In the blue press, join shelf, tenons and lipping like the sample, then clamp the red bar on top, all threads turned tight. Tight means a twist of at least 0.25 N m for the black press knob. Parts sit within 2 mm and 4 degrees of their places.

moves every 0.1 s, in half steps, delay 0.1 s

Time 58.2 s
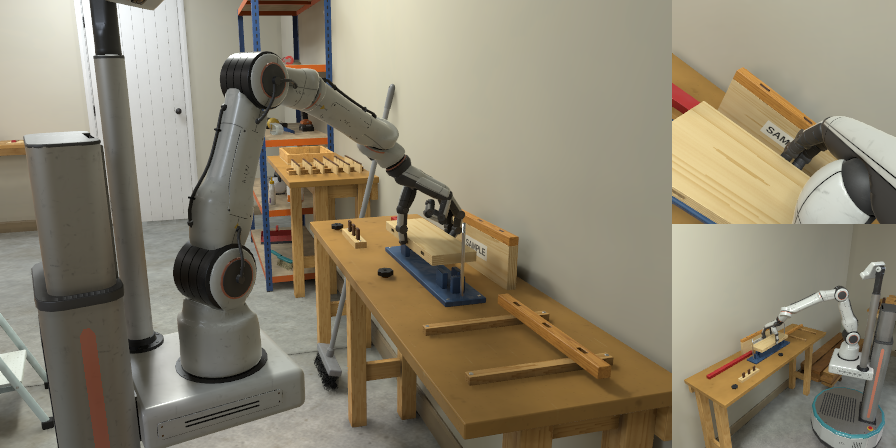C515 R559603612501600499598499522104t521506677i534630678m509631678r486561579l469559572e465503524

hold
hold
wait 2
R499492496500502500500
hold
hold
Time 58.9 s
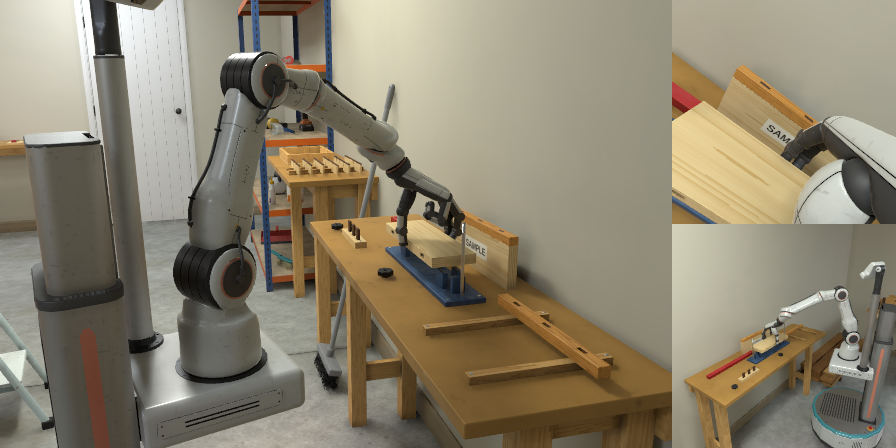C515 R559603611501600500598499521104t521506677i534630678m509631678r486561579l469559572e465503525

hold
R498500498
R498508498
R495520497
R495528497
R497520496
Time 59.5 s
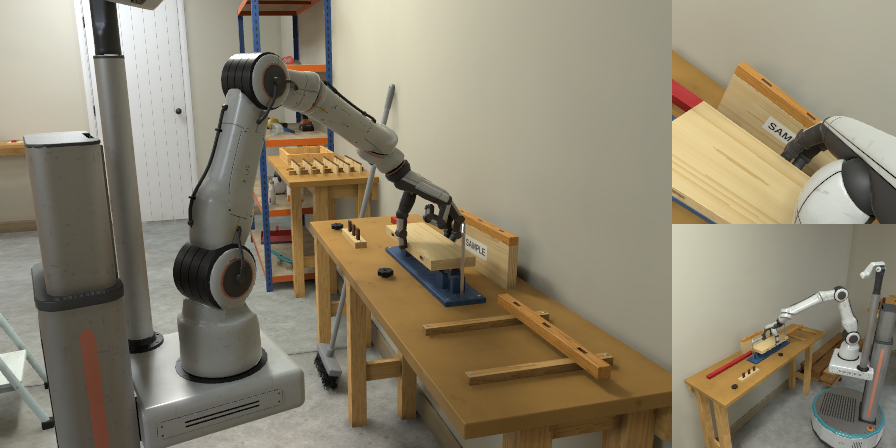C515 R559606612501600499598499521104t521506677i534630678m509631678r486561579l469559572e466503525

R500508498
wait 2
R500502498t501527499i499486501m500488500
R498500498t500509500i500495500m500496500
R497498496t500499500i500501500m500501500
R497494496502500498500t500498500i500501500m500501500
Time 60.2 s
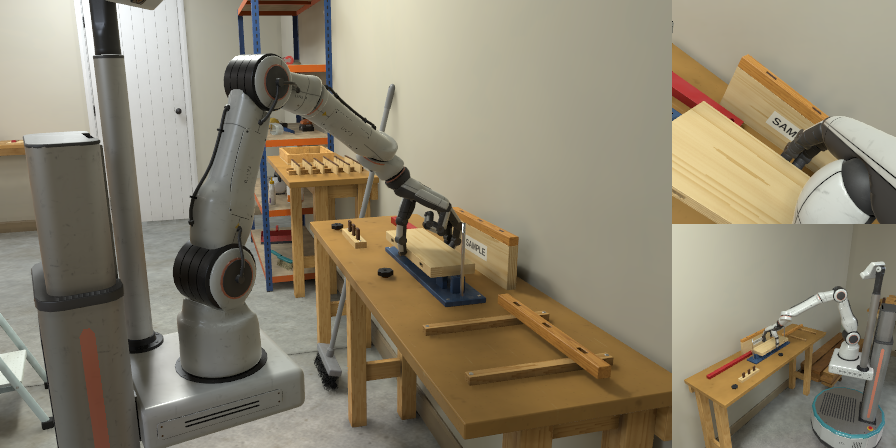C515 R558609612501600500598499521104t521506677i534631678m509631678r486561579l469559572e467503526

R493486495504498485500t500498500i500501500m500501500
R487478494506498471500t500498500i500502500m500502500
R477472495509500464500t500494500i500505500m500505500r500499502l500499502
R475474495509500466500t500491500i500507500m500508500l500499504
R483482496505500479500i500505500m500505500r500497508l500498504
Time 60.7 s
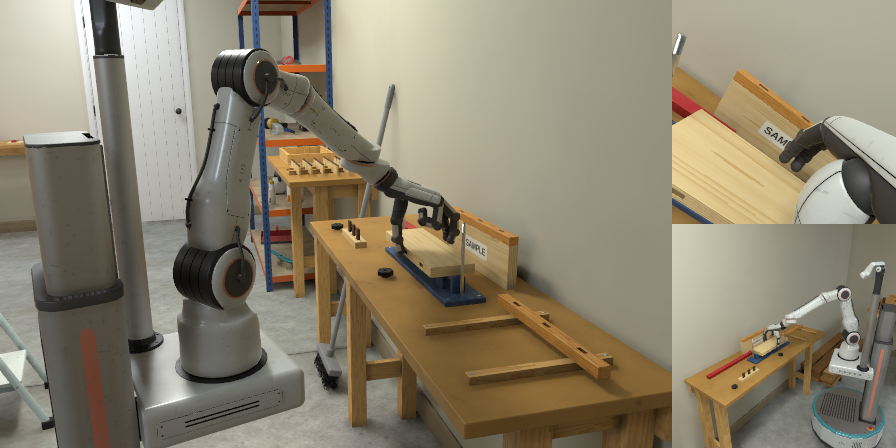C515 R557605611519598504596481521113t521501677i534635678m509635678r486561580l469559573e461501521

Rr500498506l501498508
Ri499499500m500499500r500499504l501499505
R500500498500500500500r500500503l500501504
Rr500500503l501500502
Rl501500502
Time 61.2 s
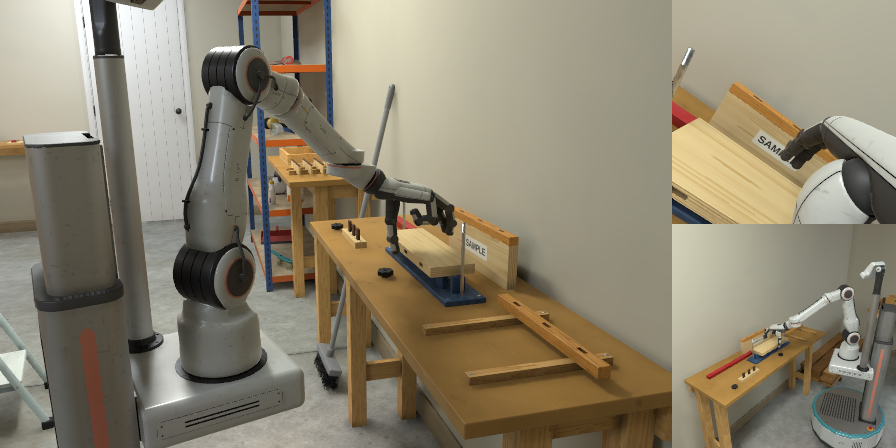C515 R555603611528596506593471521124t521494677i533639678m509639678r486558587l469557581e458500520

R497500496500500498500t500503500i500496500m500498500r500499505l501498503
R481502493502500486500t500509500i500491500m500492500
R464504489506500473500t500512500i500487500m500489500
R458506490508500467500t500512500i500487500m500488500
R460510491507500465500t500511500i500487500m500488500
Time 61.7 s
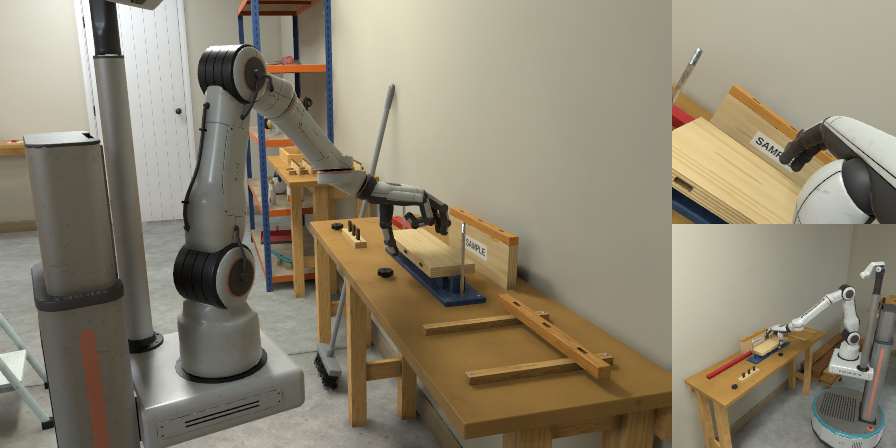C515 R552603610538592508590461520108t522502677i533630678m509632678r486557594l469555585e456500518

R471514494507500465500t500511500i500487500m500488500
R479514495509500464500t500510500i500488500m500488500
R485516496509500462500t500510500i500495500m500489500
R492516497507500465500t500508500i500496500m500495500
R500516498506500473500t500503500m500496500
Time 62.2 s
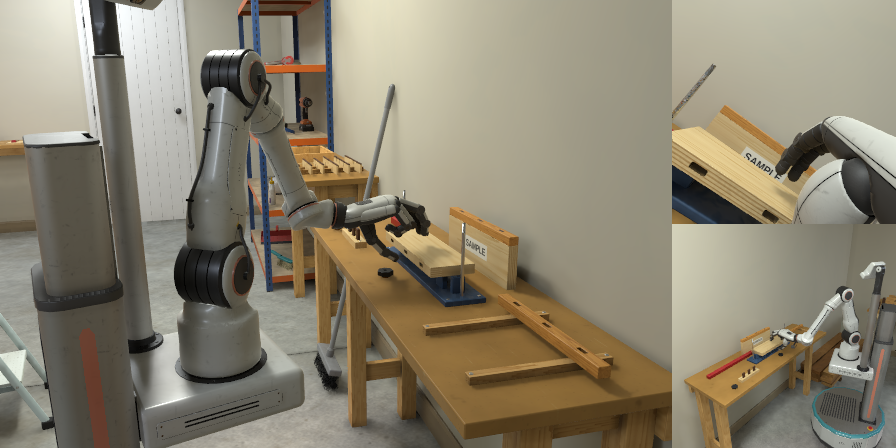C515 R546605609567573515571431516073t522518677i533611678m509613678r486557594l469555585e457502528

R506514499503500481500t500503500
R512514500503500490500i500498500m500496499
R516514502t499500500i501500500m500499500
R512510500t500501500
Ri500501500m500501500
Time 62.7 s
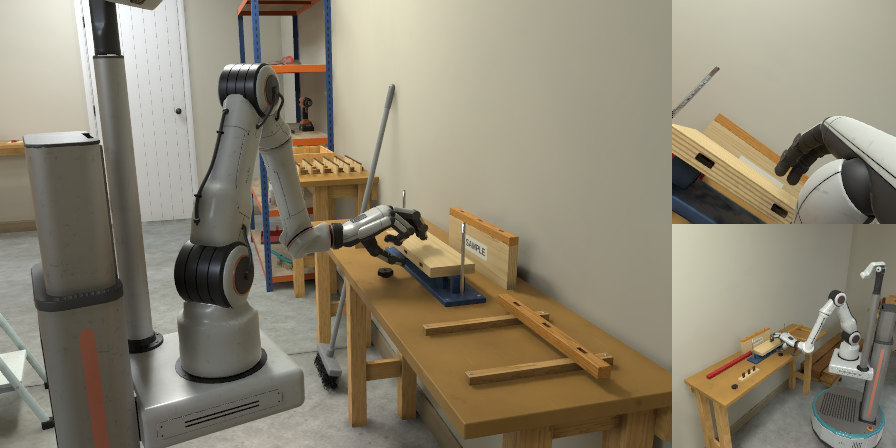C515 R548609610578561517559421513064t521523677i533608678m509608678r486557594l469555585e461508540

R501498496
hold
hold
hold
R512500500t500505500i500496500m500496500
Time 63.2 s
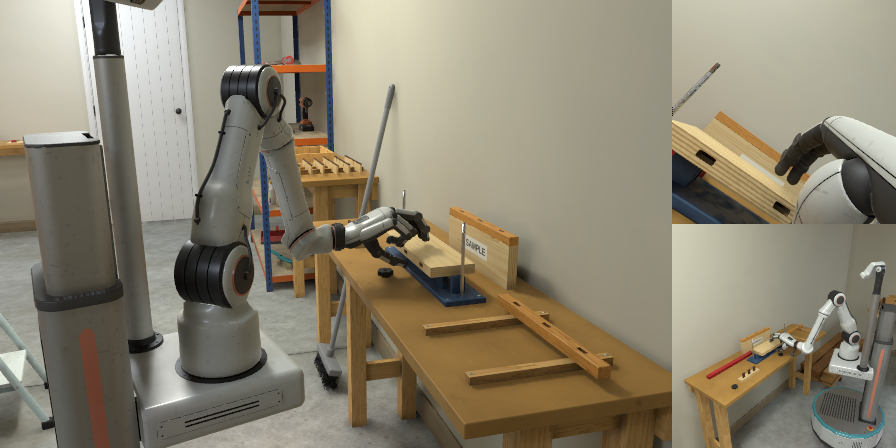C515 R549609609577561517559421513064t521524677i533609678m509609678r486557594l470555585e462508540

R523500503500500502500t500510500i500490500m500490500
R523500503t500512500i500488500m500488500
R512498500t500511500i500488500m500488500
R504496499t500498500i500488500m500488500
R500492498i500488500m500488500
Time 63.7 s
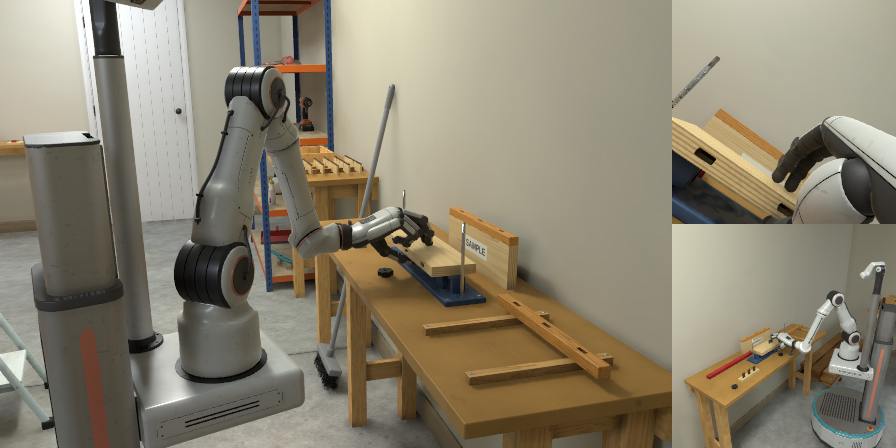C515 R553610610577562517560421513039t521535677i533595678m509595678r486557594l469555585e464509541

R500490498i500488500m500501500
R500490498t501518497i499499499m500498498r500500498l501501499
Rt502535492i499497497m500493495r500500496l501501496
Rt503543488i498492495m499485494r500500496
Rt502528491i498486495m499486494r500500496l501501496
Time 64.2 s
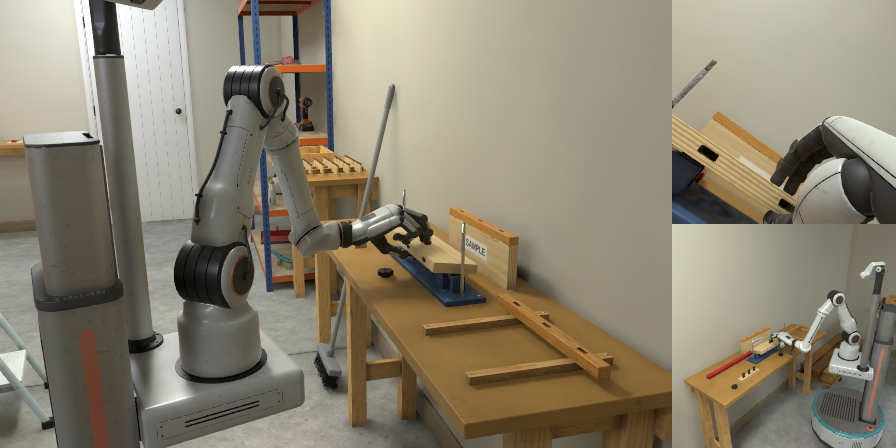C515 R554608611577561517560421513026t522543675i534590678m509591677r486557591l470556582e463508540

Rt502522493i497481494m499481493r500500496l501501496
R499500496r500500496
R499494496i498482495r500501496l500501497
R497488496t502524493i498484495r500501496l500501497
R495480497
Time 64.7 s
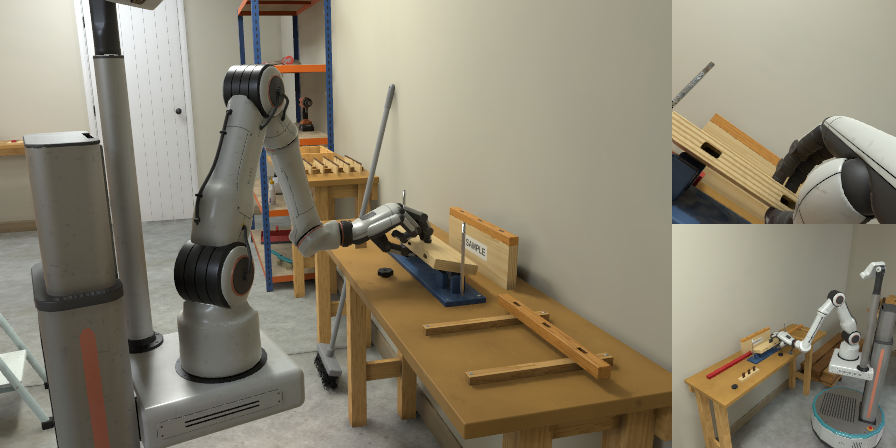C515 R554607611578561518559420513023t522544675i533588677m509588677r486557585l470558577e463508539

R493472495t502525492i498486495m499486493r499501496l500501497
R493462495499500504500t503529491i498485496m499485494l500501497
R494454497499500506500
R498448498497500510500t503529490r500502499
R500446498496500517500
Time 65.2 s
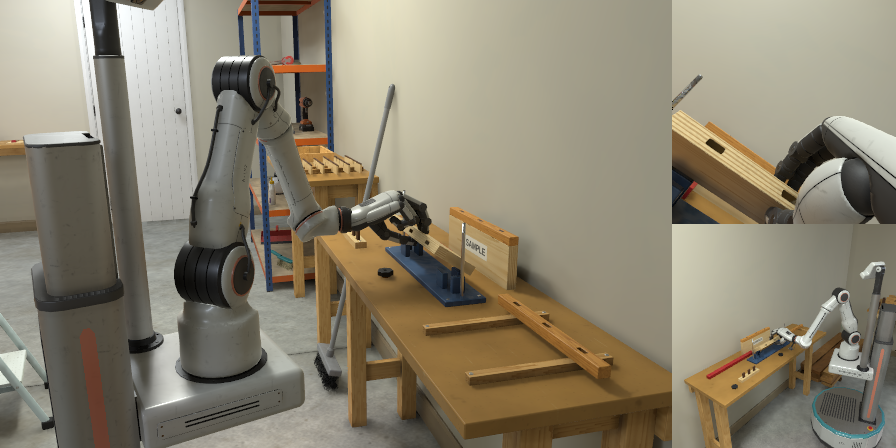C515 R553599610575564517562423514018t522544676i533584677m508584676r486558580l469559573e459504532

R506448497495502523500
R510454499494502529500i498486495r499502499
R514464500494500531500
R516468500494500533500
R516474502493500535500
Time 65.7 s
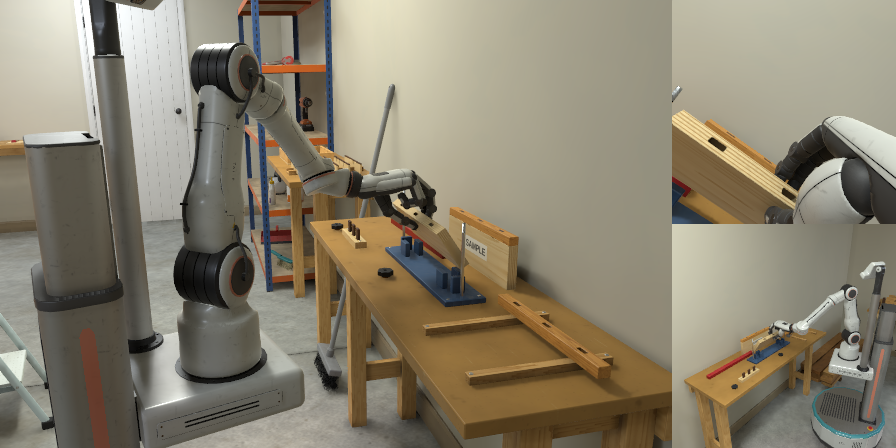C515 R555590610556582512580442517018t522545675i533584678m508584677r485561579l469559572e454499517

R516480502492498533500t502527491
R518486502494498533500
R518492502494500533500
R519494503494500533500
R519496503494500531500
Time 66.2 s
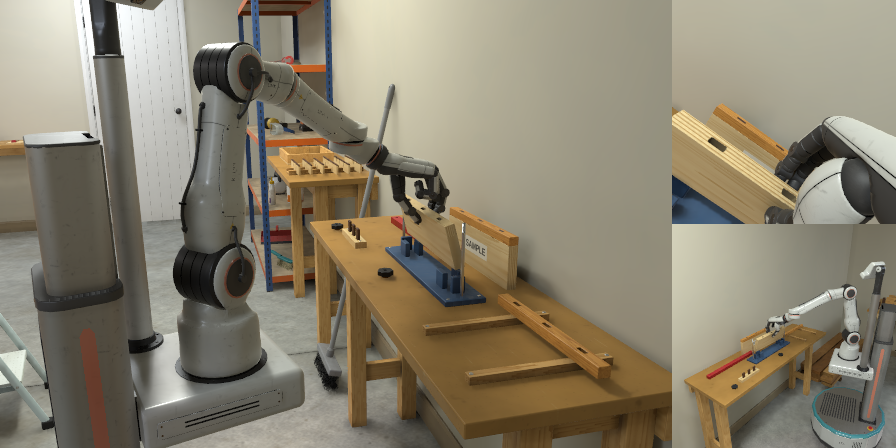C515 R558588612526596506594474521018t522545676i533584678m508584677r485561579l469559572e456499515

R514494502494500527500
R510496501495498521500
R506494499497498510500
hold
R497494496
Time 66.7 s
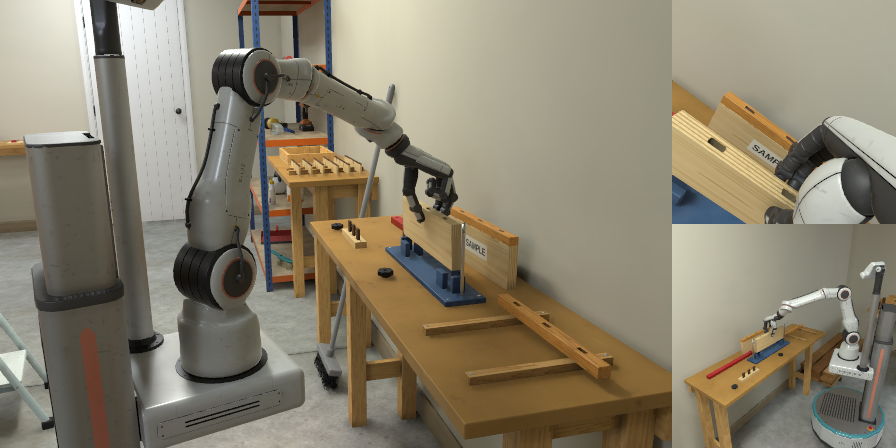C515 R561588612506600501597493522018t522545676i533584678m508584677r485561579l469559572e462501521

hold
hold
hold
R504504499499500506500
R508510501499498510500t501527491m499486493
R506506499
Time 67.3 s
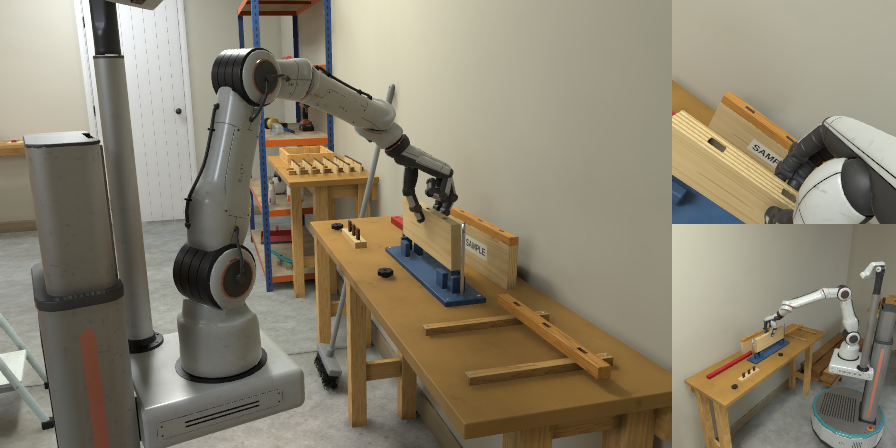C515 R561589613505600501597495522018t522545676i533584678m508584677r485561579l469559572e463501522

hold
hold
hold
R499496496500502500500
R501494496498502502500
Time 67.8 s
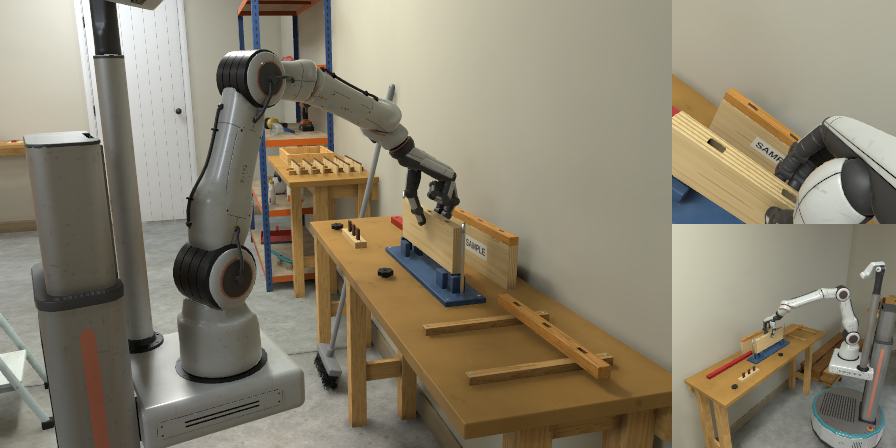C515 R561590613502600501597497523018t521545676i533584678m508584677r485561579l469559572e464502522

hold
hold
hold
R498494500498500498500
hold
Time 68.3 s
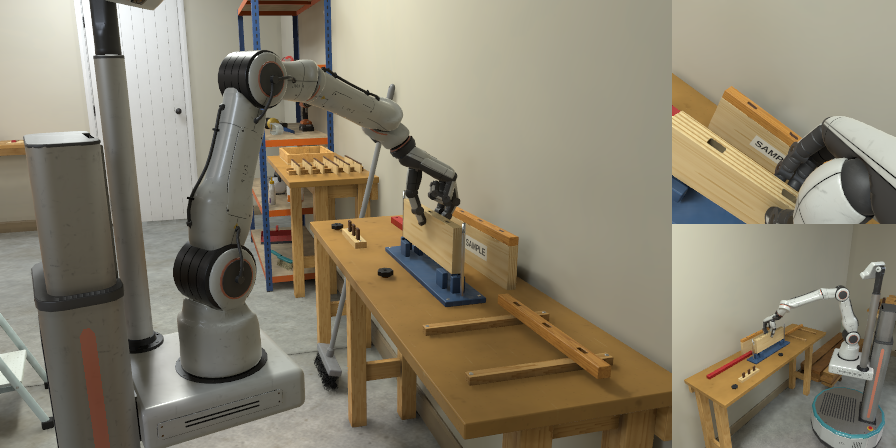C515 R562590612501600500598499522018t521545676i533584678m508584677r485561579l469559572e465502523

R500500500
R500504498498500500500
R498504500
R498498502
R498496500
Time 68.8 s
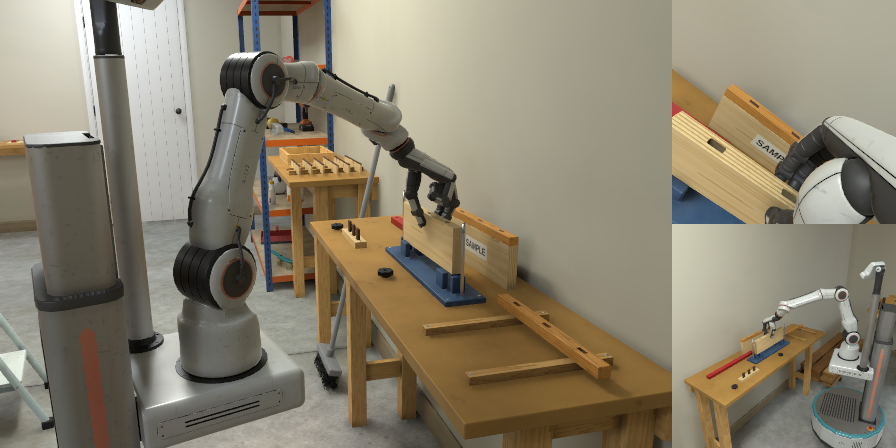C515 R561592613502600498597499522018t521545676i533584678m508584677r485561579l469559572e465503524

R500498498
R499500496502500500500
R499502494504500499500t500526491i498486494m500485493
R499502492
R501504492502500502500
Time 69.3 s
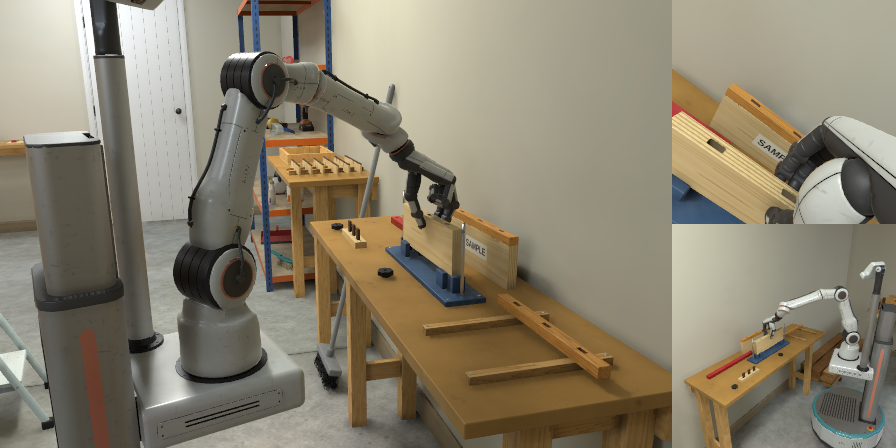C515 R561593613502600499598498522018t521545676i533584677m508584677r485561579l469559572e465503524

hold
hold
R498494498
hold
R498496498
R498506498
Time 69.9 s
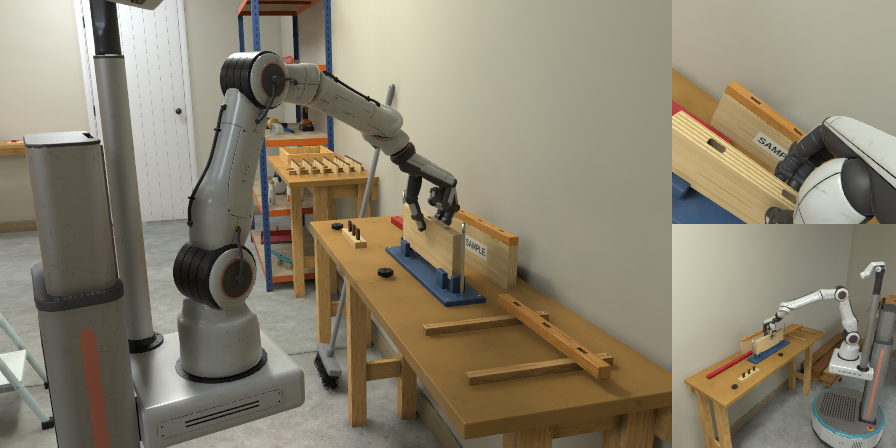C515 R562594613501600500598499522018t521544676i533584677m509584677r485561579l469559572e465503524

R500518498
R500524498
R498524498
R498518498
R498512498
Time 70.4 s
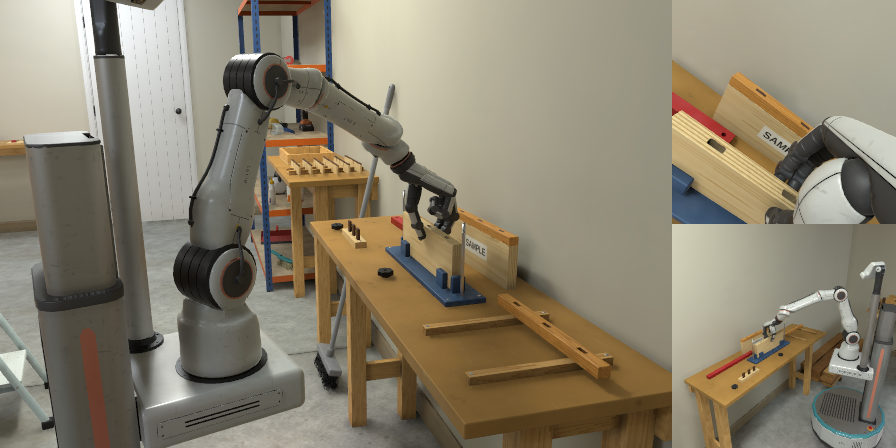C515 R562601613501600500598499522018t521544676i533584677m509584676r485561579l469559572e466503525

R500504498500500498500
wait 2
Rt500520494i499490497m499489495
Rt500507498i500497499m500496498
R497500496t500499500i500501500m500501500l500500501
R497496496t500499500m500501500l500500501
R498482498t500498500i500502500m500502500l501500500
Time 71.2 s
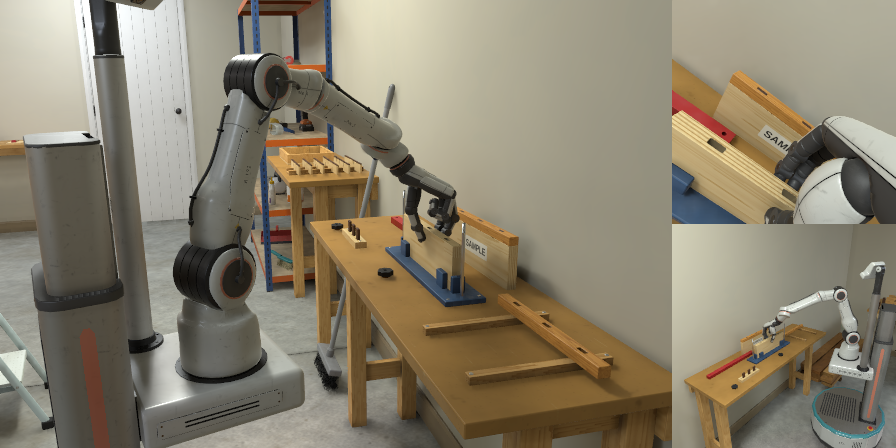C515 R562601613502600500598498522020t521543676i534585677m509585677r485561579l469559572e467503526

R500460498t500498500i500502500m500502500l501500500
R499434496t500495500i500507500m500507500r500499502l501499501
R499416496t500490500i500513500m500513500r500500505l500499502
R500408498t500485501i500517501m500518501r500497508l501497508
R500406498i500515501m500515501r500499504l500499506
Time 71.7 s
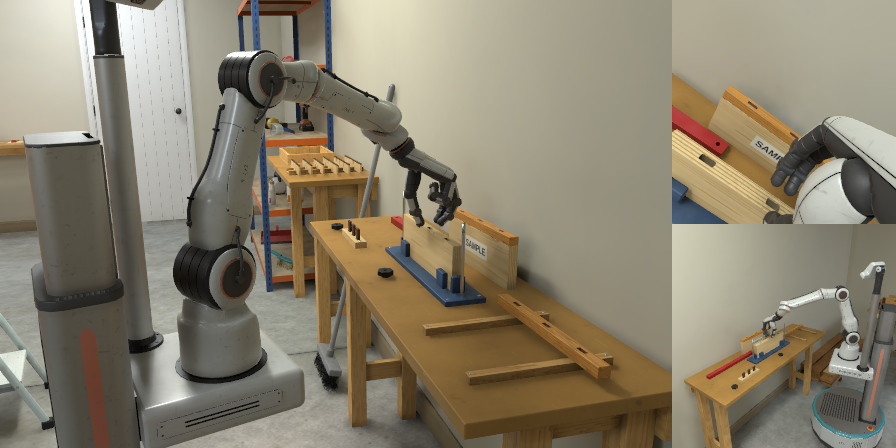C515 R562589613502600500598498522035t521537676i533593677m509593677r485560582l469558574e464502523

R500418498r501496506l501499503
R500436498r501497505l501500502
R500462498l501500502
Rr500500503
Rl500500502
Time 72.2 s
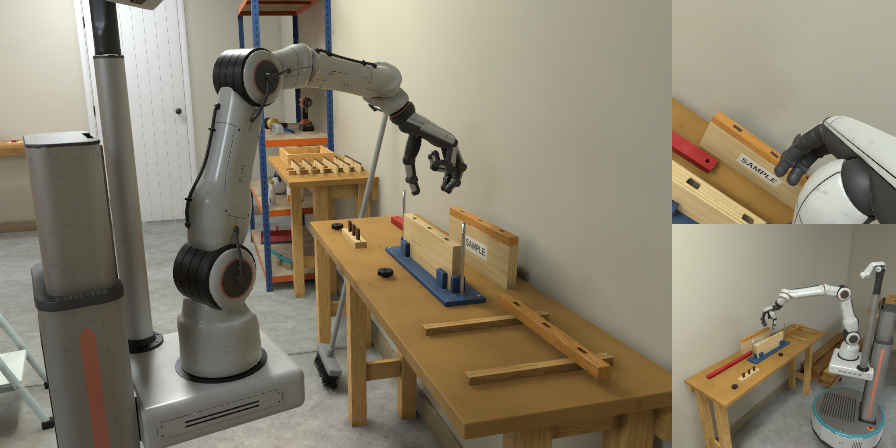C515 R562569613502600500598498522061t521525677i533608678m509608678r486556591l469556581e463501521

Rr499501502l500500502
hold
Rl501499502
B501504500
B503514500
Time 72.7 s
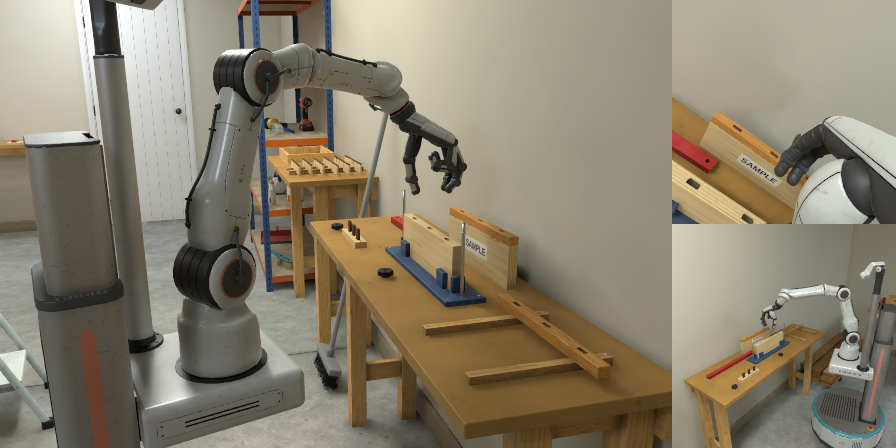C515 R562570613502600500598498522061t521525677i533608678m509608678r486557594l470556584e463501521

B506527500
B509540500
B511550501
B512556501
B512558500
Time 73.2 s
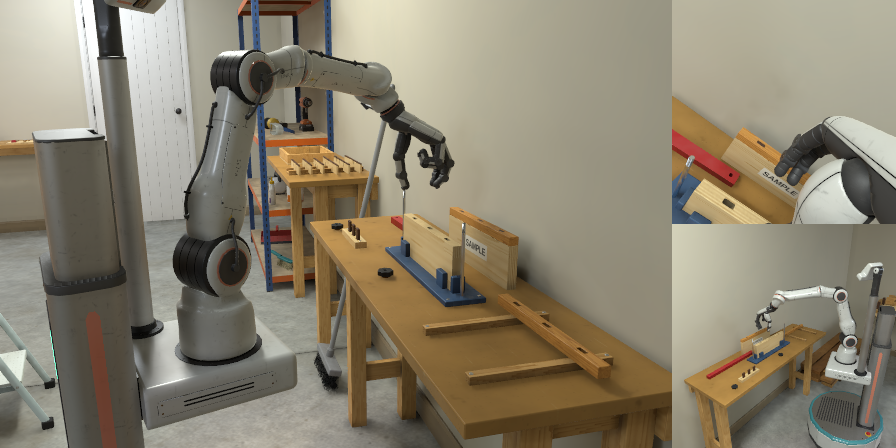C515 R556570632502600500597498522061t521525677i533608678m509608678r486557594l470556584e458501537

R498498498 B512556500
B511549501
B509540501
B506529500
B503514500
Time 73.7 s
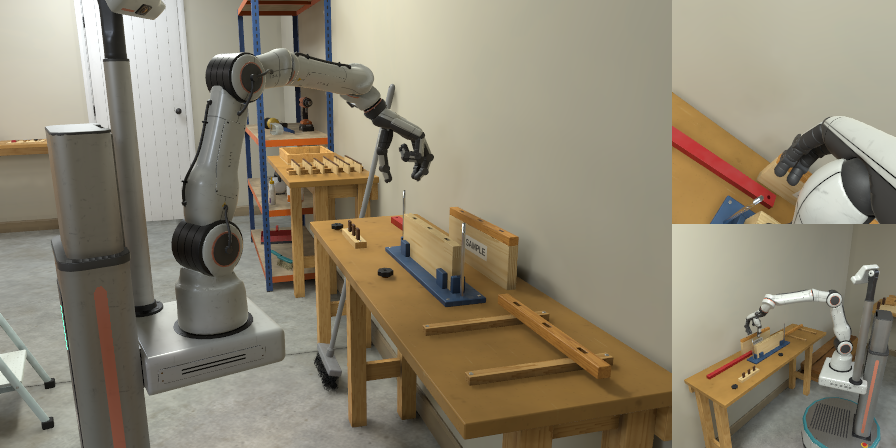C515 R548570660502600499597498522061t521525677i533608678m509608678r486557594l470556584e450501566

hold
hold
hold
hold
hold
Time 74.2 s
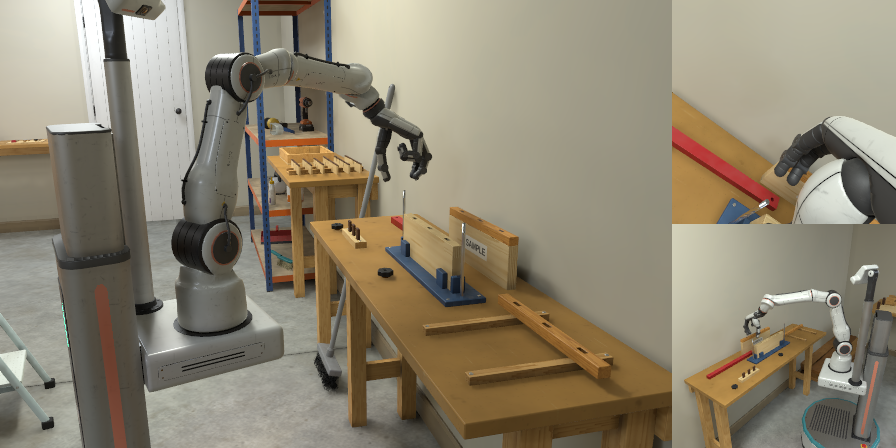C515 R548570661502600500597498522061t521525677i533608678m509608678r486557594l470556584e449501569

hold
hold
Rt500498500i500503500m500499499
Rt500489501i497514502m499484492
Rt500475502i494523502m499461466
Rt500466499i490533498m500460445
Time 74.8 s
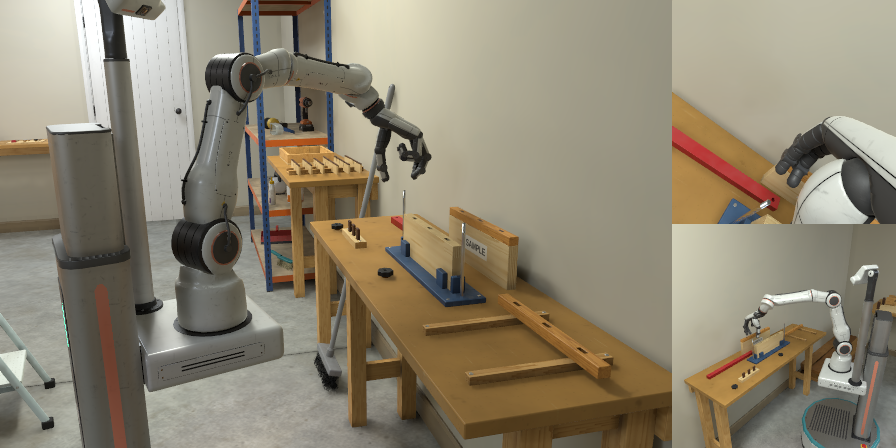C515 R547570661502600500597498522067t521519678i532617680m508597672r486557594l470556584e449501569

Rt501474498i493526496m498475443
Rt500483497m500490463
Ri496506498m502498486
Rt500497499m501499494
hold
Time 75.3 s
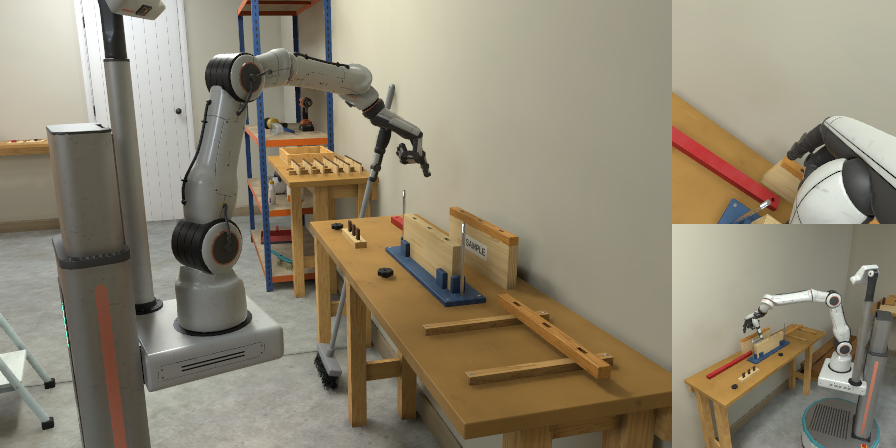C515 R547570661502600500597498522099t521485675i522648676m508562608r486557594l470556584e449501569

Rt501504501i500497501m500500498
R491494507t500510501i500487502
R479490523t500515501i500482502
R464502543t500513500
R450526561t500512500i500489500
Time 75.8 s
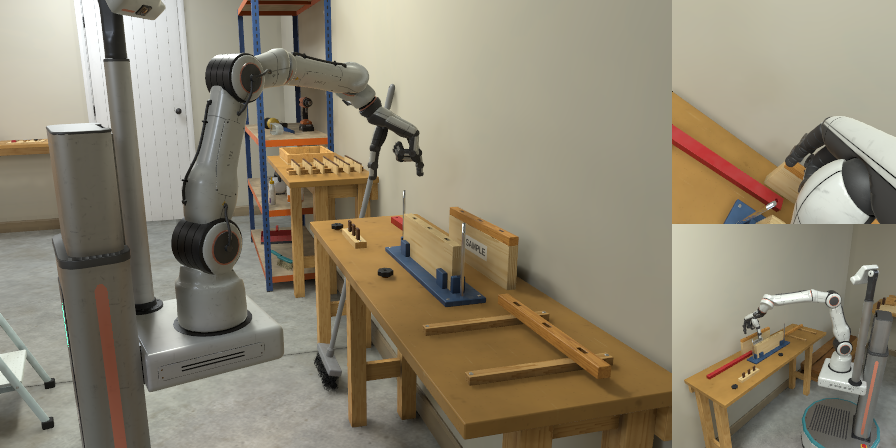C515 R545569665502600500597498522079t521497677i521633678m509562606r486557594l470556584e449501570

R441546571t500513500i500489500
R441550571500500502500t500514500i500489500
R443550566t500512500i500489500
R443550566t500511500i500489500
R443554566502500502500t500510500i500488500
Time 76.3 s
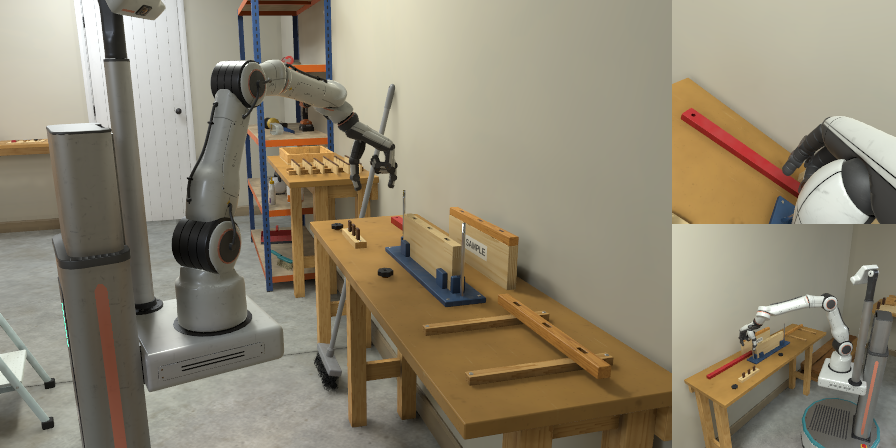C515 R529582684501600499598499522051t522517677i521616678m509562606r486557594l470556584e449505580

R445554566t500510500i500488500
R446554564t500509500i500487500
R448556562t500509500i500488500
R458556550t500509500i500494500
R474550528502500502500t500499500
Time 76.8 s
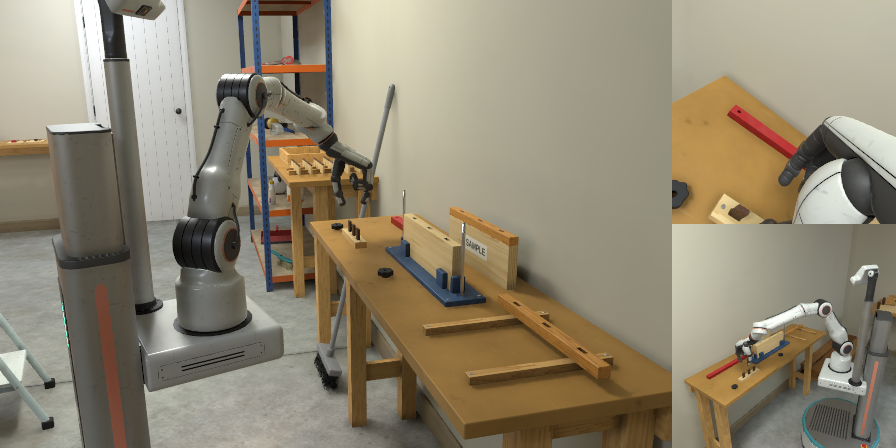C515 R514598703501600499598499522027t522531677i522597678m509562605r486557594l470556584e449511594

R487534512t500508498i501489497m500500498r500501498l500500499
Rt500502500i500497500m500500501r500501500l500500501
Rt499504500m500500501l500500501
Rt500502501i499504501m500500501r500500501
Rt500506499i500493498m500500499r500500499l501500499
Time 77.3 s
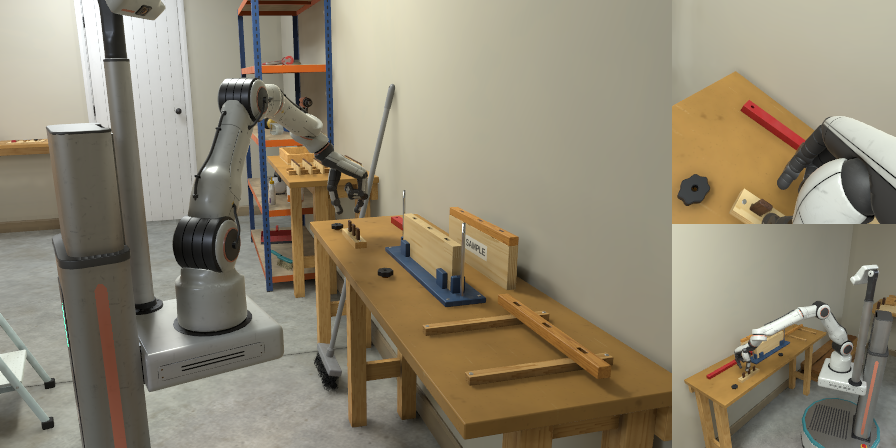C515 R512604706500600500598500522020t521536676i522594678m509562606r486557594l469556585e449514598

R500508498t500501500i499496500m500501500r500499500l501500500
R500522500t500504500i500497500m499500500
R500534500i500498501m500500501
R500536498i501495500
R498528498502500500500t500504500r500501500
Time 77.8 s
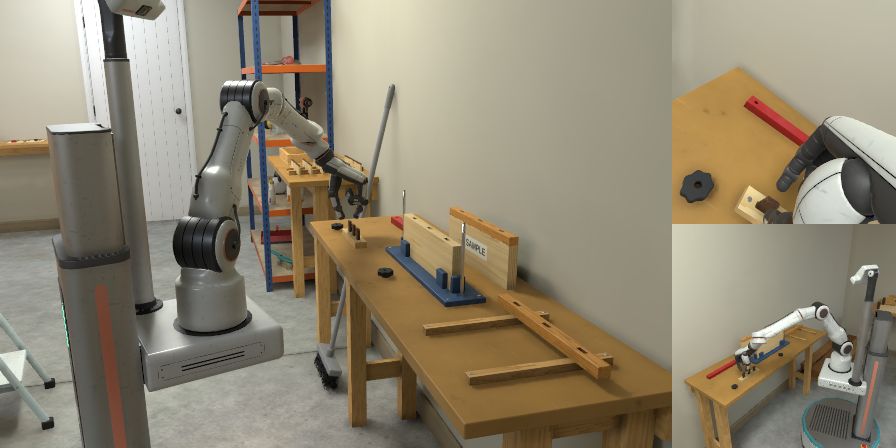C515 R512610706500600500598500522012t522542676i522589678m509562606r486557594l470556585e449515600

R498518498i500495500
R500508498t500504500i500495500
Rt499504500i500495500
Ri501495500
Rt500504500i501495500
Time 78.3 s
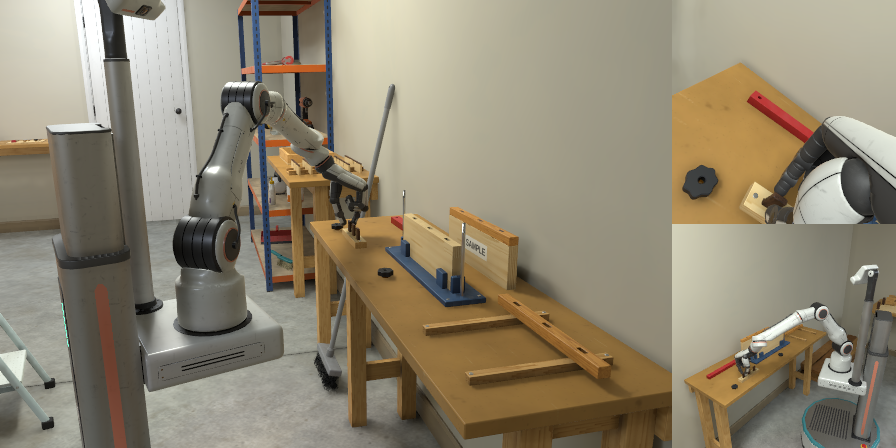C515 R512614706500600501598500522003t521547676i523581678m509562606r486557594l470556585e450516601

Rt500504500i500495500
Rt500504500i500495500
Rt500501500i500498499
Rt501504499i501494498m500500498r500500498l500500498
Rt501509497i502491496m500499495r500500496l500500496
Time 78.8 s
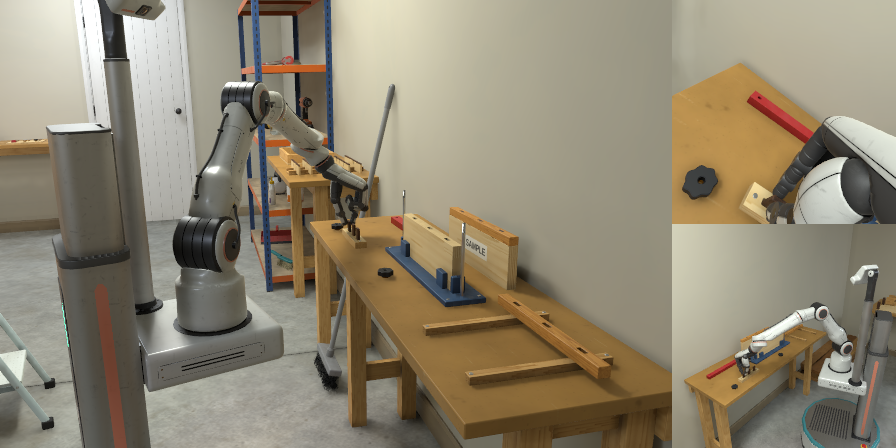C515 R512613706500600501598500522000t521550677i523577679m509562606r486557594l470556585e450516601

Rt501511496i502489496r500500496l501500496
Rm500500495r500500496l501501496
R498488498t501511497i502488496m500500495r500500496l501501496
R498474498r500500496
R497460496m500500496r500501496l500501497
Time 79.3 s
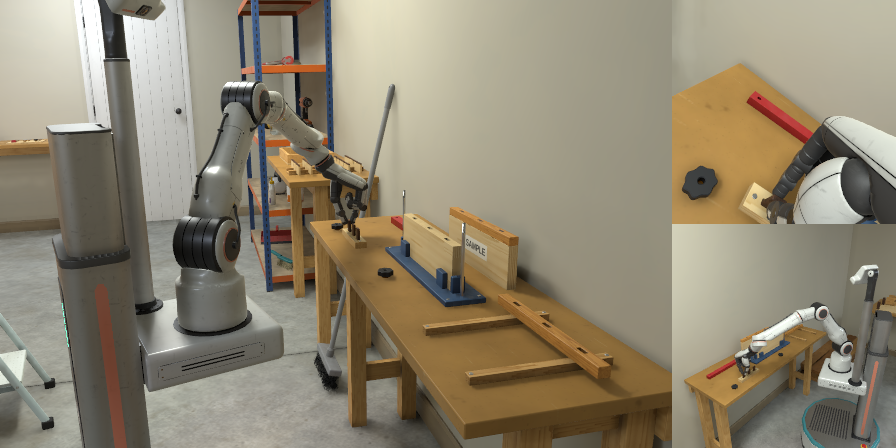C515 R512612706500600501598500522000t521551676i524576678m509561598r486557587l470557578e449516600

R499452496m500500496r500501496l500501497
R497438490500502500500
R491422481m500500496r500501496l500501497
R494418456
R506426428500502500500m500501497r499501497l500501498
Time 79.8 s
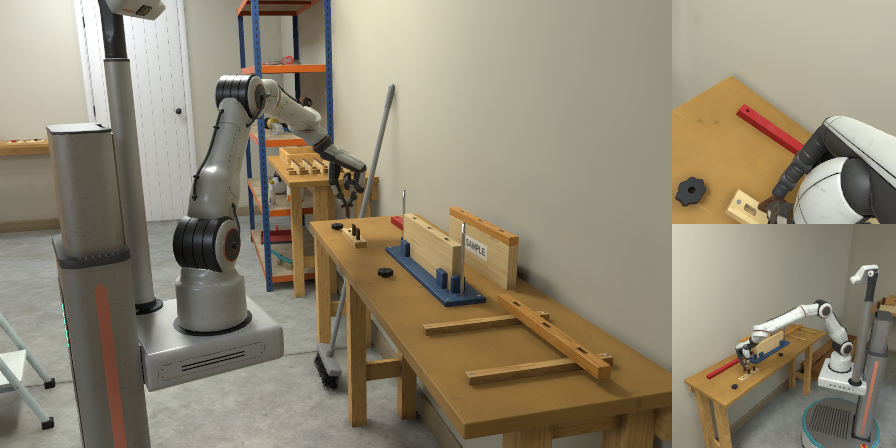C515 R510596703500600501598500521000t521552676i524576678m509561592r486558582l469558574e448512596

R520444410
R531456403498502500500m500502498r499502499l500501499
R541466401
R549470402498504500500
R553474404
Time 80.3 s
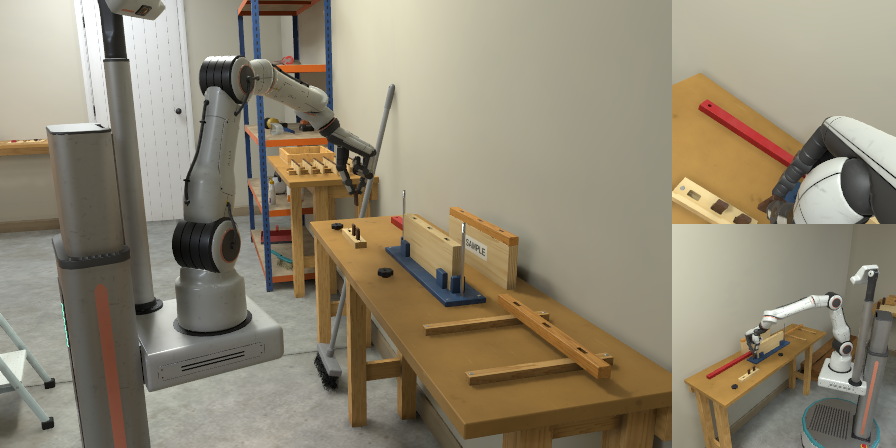C515 R518583679501600501598499519000t521552676i524576678m509564589r485560580l469560572e444502576

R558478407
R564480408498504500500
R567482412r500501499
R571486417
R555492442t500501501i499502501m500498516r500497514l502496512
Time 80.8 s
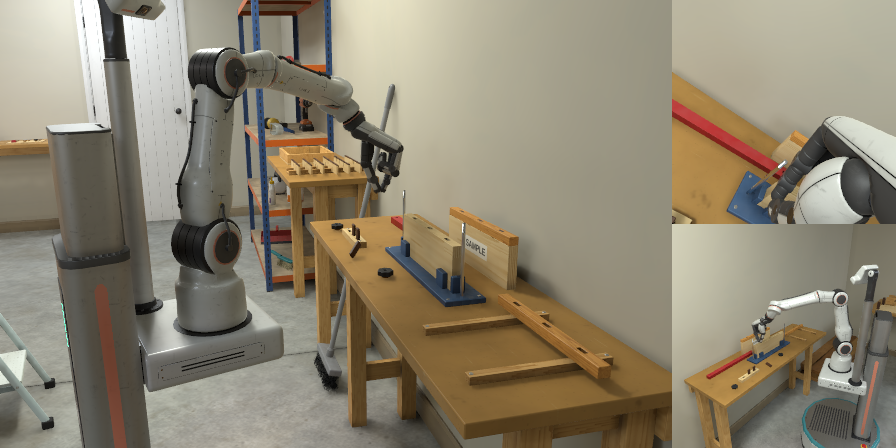C515 R535577655500600501599500517000t521555675i524571677m509564589r486560580l469560572e442499562

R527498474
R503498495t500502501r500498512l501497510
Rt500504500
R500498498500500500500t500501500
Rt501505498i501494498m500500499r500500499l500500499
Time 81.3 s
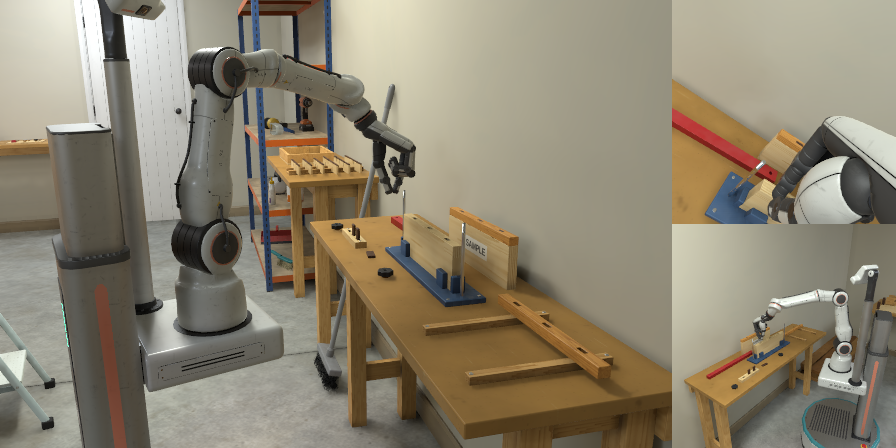C515 R541577649500600501599500517000t521556677i523575678m509562605r486557594l470555584e442499561

Rt501504499i501495499m500500496r500500496l501501497
Rt500502499i500500501r500500497l501500497
Rt500486503i498518504m500500498r500500498l501500498
Rt500470504i497539504m500500502
Rt500444502i498558500m500500503r500500502l500500501
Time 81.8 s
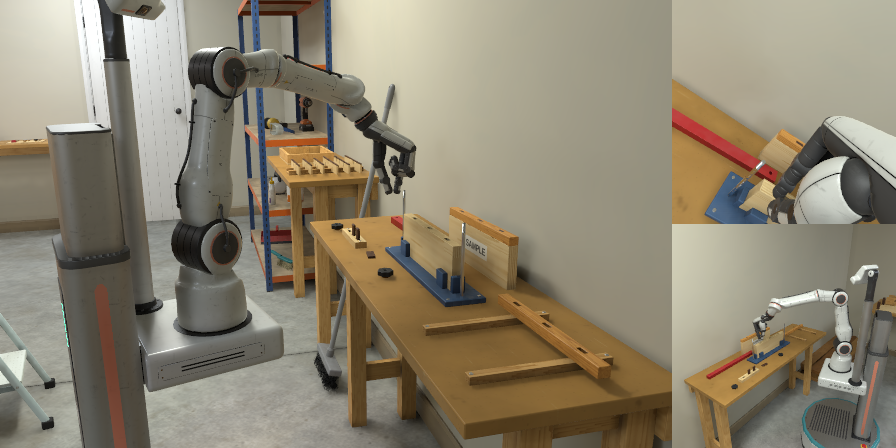C515 R541577649500600501599500517002t521550678i522583681m509562601r486557591l470556582e443499561

Rt501450498i500554495m500500504r500500503l500500503
Rt501462495
Rt500479495
Ri500513496
hold
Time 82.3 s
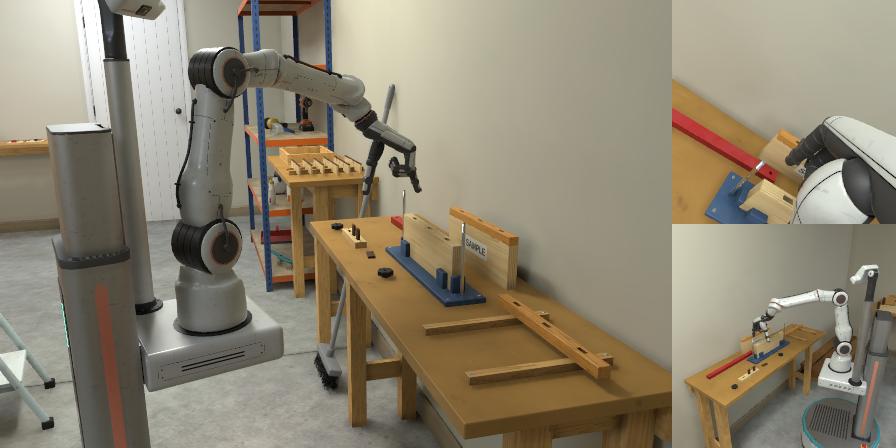C515 R541577649500600501599500517091t521487676i522639679m509562606r486557593l470556584e443499561

hold
R500480498t500510501i500496500
R495462497t500516501i500490500
R479460495t500516501i500491500
R461476493500502500500t500513500i500494498
